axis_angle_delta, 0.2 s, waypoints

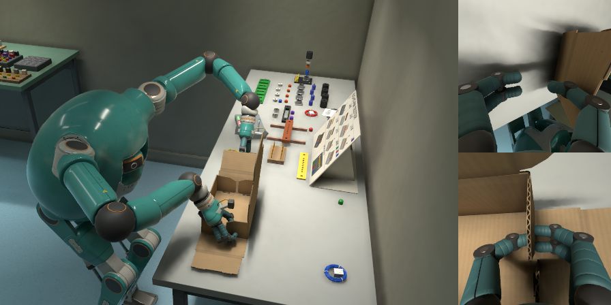R 557 -113 7, 59 11 -80, 16 -99 -3, 0, tips 0 -9 128, 12 6 131, -12 7 124. L 470 226 59, 8 -56 -82, 13 -81 57, 37, tips 0 28 129, 12 -26 131, -12 -26 130. Base. Camera 844 -1061 943, -27 80 -53, 94 34 3

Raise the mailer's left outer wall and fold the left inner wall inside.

right position: 0.0 -0.3 -1.6; rotation: 0.13 -0.98 -0.12 2.3; gripper: 0.0; thumb: 0.0 1.3 -0.8; index: 0.0 -1.1 -0.8; middle: 0.0 -0.8 0.1
left position: 0.6 -3.1 1.1; rotation: -0.98 -0.19 0.00 2.6; gripper: 3.6; thumb: 0.0 0.0 0.0; index: 0.0 0.0 0.0; middle: 0.0 0.0 0.0
base: 0.0 0.0 0.0
